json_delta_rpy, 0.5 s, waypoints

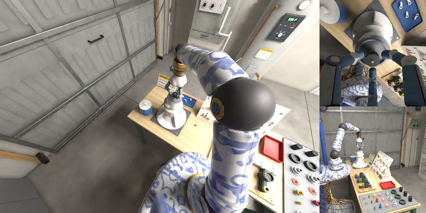R 415 344 998, 0 0 -100, 37 -93 0, 43, tips 0 -30 146, 26 15 147, -26 15 146. Base. Camera 0 190 1484, 48 31 -82, 54 -84 0

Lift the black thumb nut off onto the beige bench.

{"arm": {"position": {"x": 0.0, "y": 0.1, "z": 0.2}, "rotation": {"roll": -0.1, "pitch": 0.0, "yaw": -46.4}, "grip": 0.10, "thumb": {"thumb_x": 0.0, "thumb_y": 10.3, "thumb_z": -0.4}, "index": {"index_x": -10.3, "index_y": -6.1, "index_z": -0.8}, "middle": {"middle_x": 9.2, "middle_y": -5.3, "middle_z": -0.4}}}
